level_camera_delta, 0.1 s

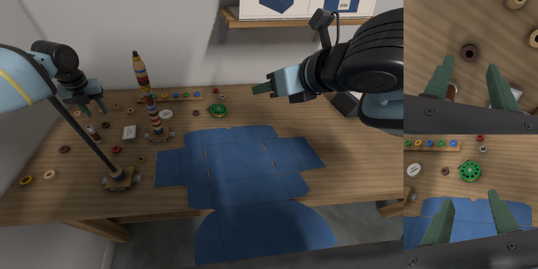R 160 215 345, -29 65 70, 92 -1 39, 44. L -390 378 444, -5 99 12, 93 0 36, 43. Base. Head -6 49. Camera 1256, 0 75 66, 100 0 0

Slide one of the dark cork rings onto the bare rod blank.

R500500500 L497515503496510498500 B500500500 E500500
